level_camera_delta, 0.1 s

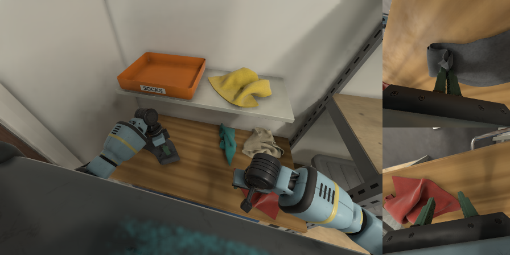R 198 572 225, 6 98 17, -97 1 26, 52. L -113 611 413, 31 93 -17, -29 26 92, 5. Base. Head 15 47. Camera 1443, 0 73 68, 100 0 0

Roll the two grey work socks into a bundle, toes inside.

R500500500500500500499 L499501501499500500501 B500500500
